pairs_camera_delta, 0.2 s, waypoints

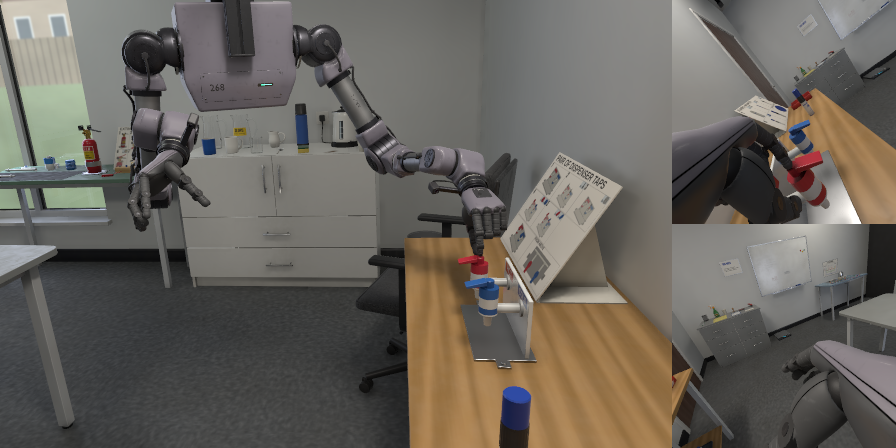R -298 -28 925, 54 78 -33, -74 26 -62, 96, tips 15 -12 123, 26 105 124, 5 106 125, -16 106 122, -40 102 103. L 302 53 1051, 7 100 -6, -3 6 100, 18, tips 14 -24 124, 23 -70 125, 5 -44 74, -11 -40 66, -27 -38 59. Base. Camera 525, -5 -95 -30

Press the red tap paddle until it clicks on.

R: position x=-1 y=-1 z=+0 | L: position x=-1 y=-7 z=-2 rotation rx=+1.0 ry=-0.2 rz=-0.2 grip=-1 index index_x=+0 index_y=+2 index_z=+0 middle middle_x=+0 middle_y=+0 middle_z=+0 ring ring_x=+0 ring_y=+0 ring_z=+0 little little_x=+0 little_y=+0 little_z=+0 | base forward=+0 left=+0 turn_left=+0.0
